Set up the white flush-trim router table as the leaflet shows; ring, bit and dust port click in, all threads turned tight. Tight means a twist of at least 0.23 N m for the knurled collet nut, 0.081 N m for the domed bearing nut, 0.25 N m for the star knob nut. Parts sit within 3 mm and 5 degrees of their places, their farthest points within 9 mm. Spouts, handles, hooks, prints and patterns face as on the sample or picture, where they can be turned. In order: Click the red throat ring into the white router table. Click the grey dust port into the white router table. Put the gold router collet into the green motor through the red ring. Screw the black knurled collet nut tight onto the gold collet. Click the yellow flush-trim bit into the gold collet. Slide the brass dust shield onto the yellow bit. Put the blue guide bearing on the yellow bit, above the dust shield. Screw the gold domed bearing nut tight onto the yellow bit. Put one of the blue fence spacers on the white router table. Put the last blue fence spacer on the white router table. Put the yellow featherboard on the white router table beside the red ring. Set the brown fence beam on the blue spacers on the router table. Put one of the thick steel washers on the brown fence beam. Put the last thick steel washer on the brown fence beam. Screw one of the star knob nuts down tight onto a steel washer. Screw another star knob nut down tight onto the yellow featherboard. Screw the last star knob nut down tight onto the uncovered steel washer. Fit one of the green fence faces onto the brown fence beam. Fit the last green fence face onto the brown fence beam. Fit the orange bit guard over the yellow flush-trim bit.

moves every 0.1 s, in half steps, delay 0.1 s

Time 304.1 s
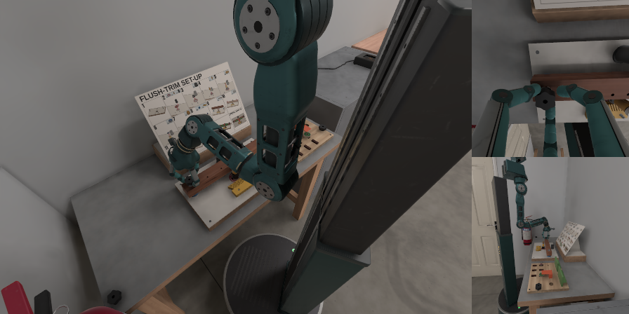C547 R451658377500600500599500511034t500471653i519511652m478513653e516610335

R546502510t500497499i508504501m494503500
R545500493t500497499
R538500477t500498499m497502500
R526500462i502501500
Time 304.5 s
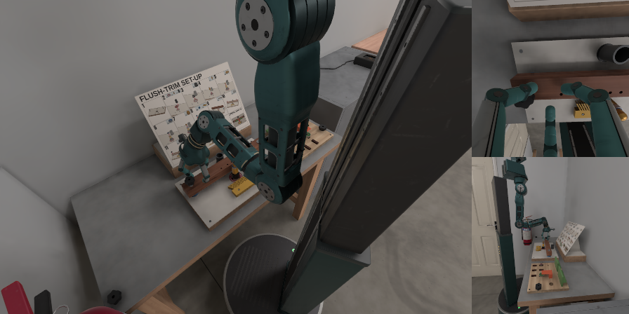C547 R459658380500600500599500510047t500467652i526515652m473515652e520610330

R510502451
R491502451t500495502
R472502461t500492503
R461502478t500492503
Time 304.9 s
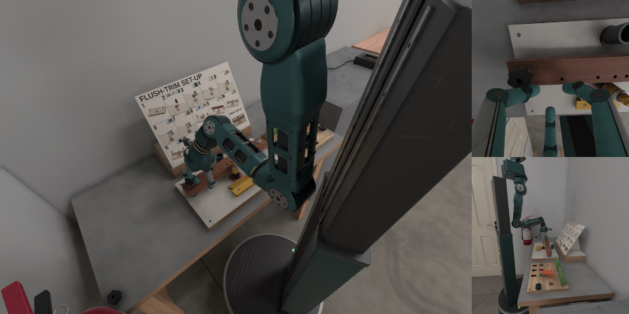C547 R461658371500600500599500511046t500471650i528516652m472516652e525609327

R456502497500500500500t500492503
R457500511t500494502
R467498524
R476498535
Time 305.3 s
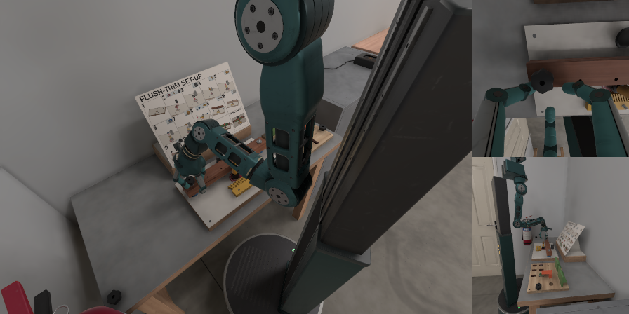C547 R452658371501600500599499511051t500463654i528516652m472516652e521610333

R492500538t500504499
R505500538t500505499
R521500531t500505499
R532500521
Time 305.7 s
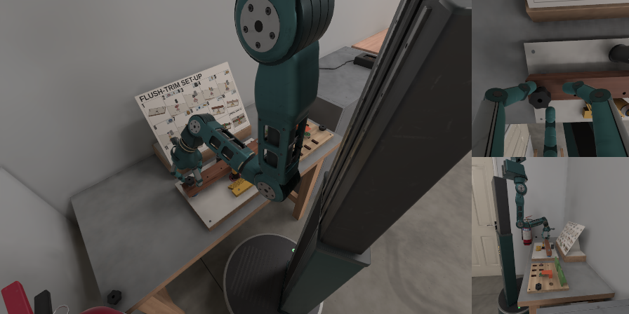C547 R452658378500600500599500511050t500465653i528516652m472516652e517610335

R539500507t500504499
R538500492
R532500477t500505499
R525502464
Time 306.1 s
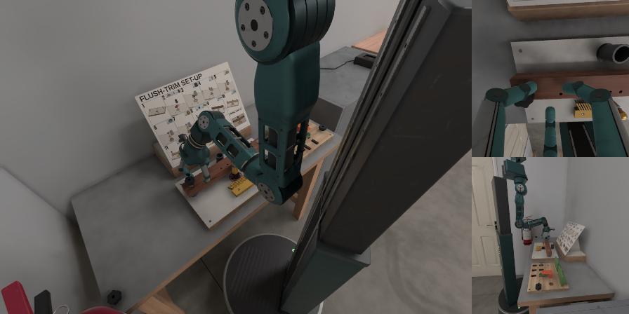C547 R460658379500600500599500510046t500470652i528516652m472516652e520610330

R510502454
R493502452
R475502461t500495501
R464502478t500494501
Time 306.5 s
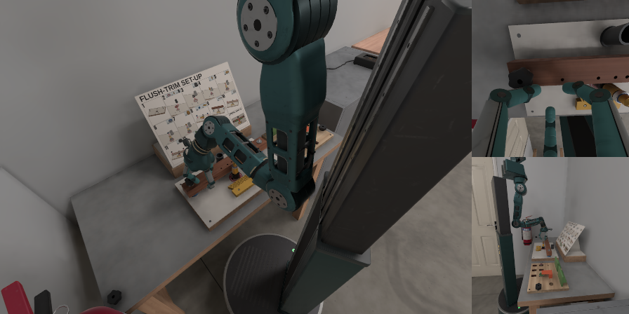C547 R460658370500600500599500511044t500473651i528516652m472516652e525609327

R457500495500500500500t500493502
R455500510t500493502
R464498524t500493502
R472498539
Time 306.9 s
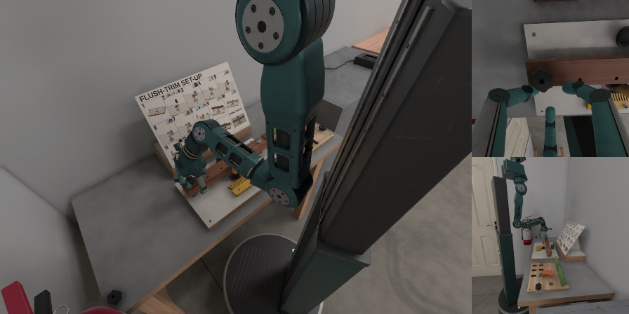C547 R453658369500600500599500511048t500468653i528516652m472516652e521610332

R491502545
R507502542
R521500534t500501500
R532500521t500503499
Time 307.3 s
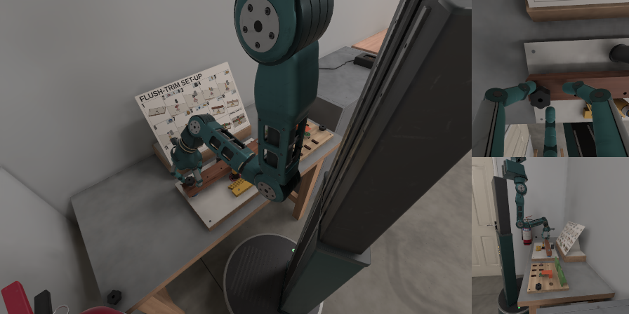C547 R452658378500600500599500511051t500463654i528516652m472516652e517610335

R537500505t500504499
R536500491
R532500477t500504499
R525500464t500504499
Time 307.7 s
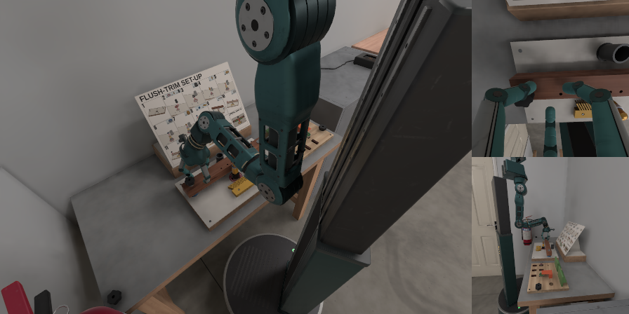C547 R459658380500600501600500510049t500466653i528516652m472516652e520610330

R510502454t500501500
R491502451
R474502460t500496501
R462502476t500494501
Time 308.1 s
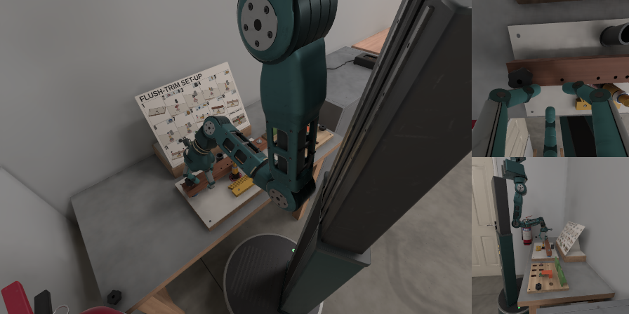C547 R461658371500600500599500510044t500473651i528516652m472516652e525609327

R459502497t500493502
R457500511
R464498524t500494502
R470500535502498501500
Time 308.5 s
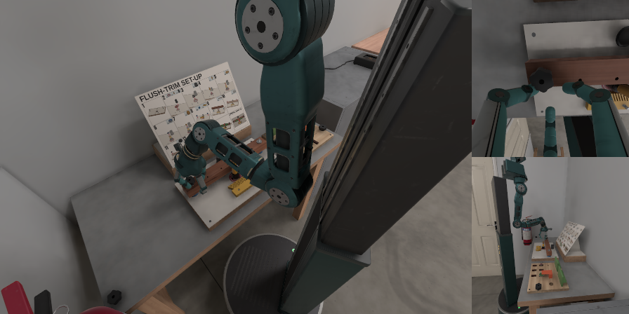C547 R453658370500600500599500511049t500465653i528516652m472516652e521610332

R475502526500486500500
R477502512500468500500
R486500501500438500500t500502499
R494500498500414500500t500505499i498499500m502499500
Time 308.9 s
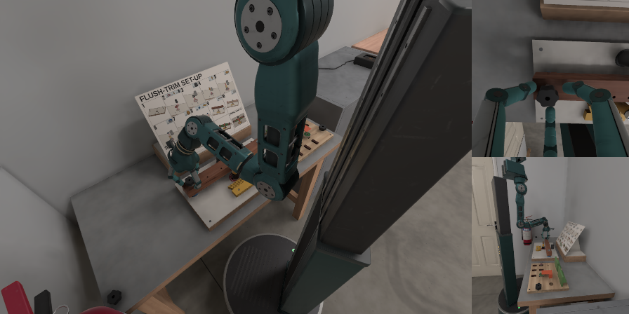C547 R448659374501600500594499535050t500465653i528516652m472516652e514611338

R498500499500402500500t500507499i496498500m504498500
R497500500500406500500
R499500502499440502500t500505500i496498500m504498500
Rt500505500i496498500m504498500
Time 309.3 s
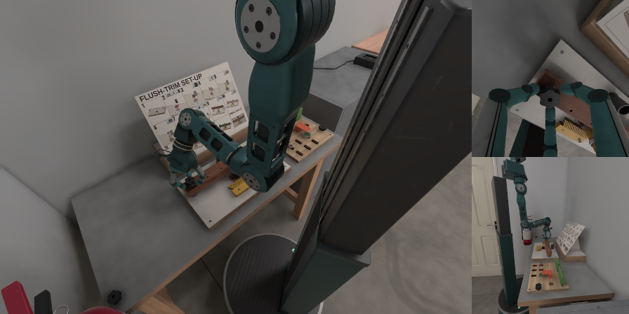C547 R448659374500600501559499581040t500471652i524514652m476514652e507610344

R500498500500496500500t500505500i496498500m504498500
Rt500505500i496498500m504498500
Rt500505500i496498500m504498500
R500500500t500499500i496498500m504498500
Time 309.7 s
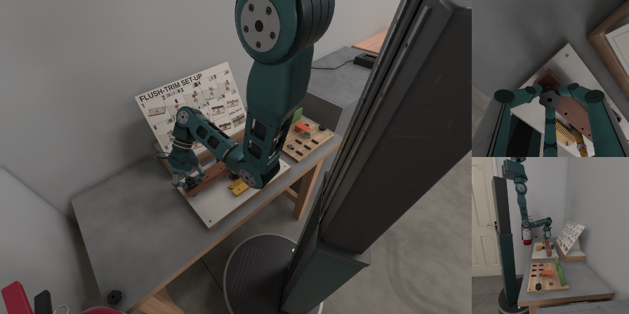C547 R448659374500600501555500583030t500477653i520511653m479512653e507610345

Rt500502499i498499499m502499499
Rt500510496i489493494m512493494
Rt500518492i481489489m520488489
R500500500500508500500t500518492i480488489m521488488
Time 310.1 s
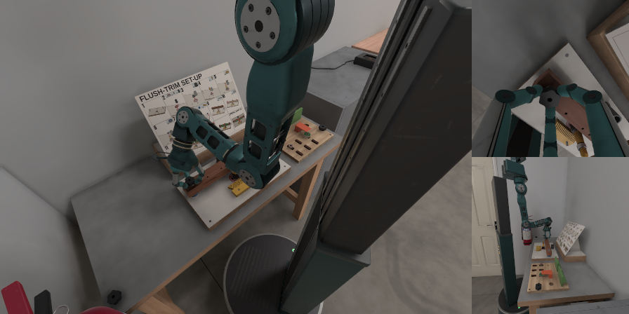C547 R448659374500600500556500583027t500478652i518511652m481511652e507610344

R500500500500546500500
R500500500500588500500t500517492i480488489m521488488
R500500500500610500500
R500500500500612500500t500519491i479487487m523486486
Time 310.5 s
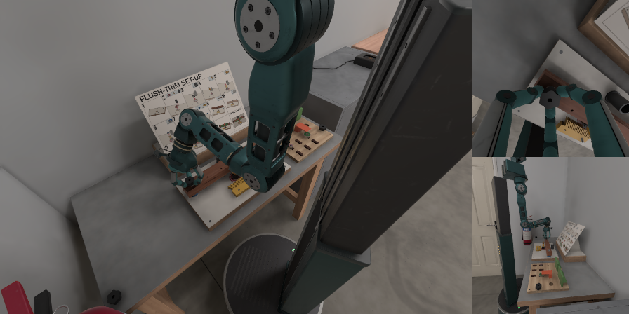C547 R448659374501600500590499544026t500479652i518510652m481511652e513611339

R500500500500612500500t500521489i476486485m525485484
R500500500502604501500t500523488i474485483m527484482
R498498499502570501500m527484482
Rm527484482
